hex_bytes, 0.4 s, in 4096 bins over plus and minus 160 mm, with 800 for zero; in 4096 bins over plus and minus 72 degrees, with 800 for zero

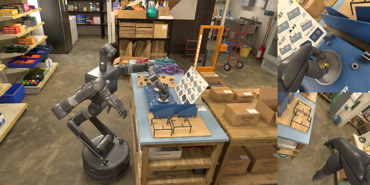R -118 720 1003, 0 100 0, 97 0 -26, 96, tips 15 -12 123, 21 106 124, 4 106 125, -13 107 122, -28 104 102. L 248 889 1488, 0 100 0, -99 0 16, 11, tips 16 -35 123, 24 -61 125, 6 -61 124, -10 -40 65, -22 -39 58. Base. Camera 962, 2 49 87, 100 -3 0

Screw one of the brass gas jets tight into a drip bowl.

8067FE7FD8008008000008008008008008008008008008008008008008008008007EF8058098047FFCA7FFF7FF7CC7EB7FA8207F27F48227FA8007FF7DE7FD7FB7DF800800800
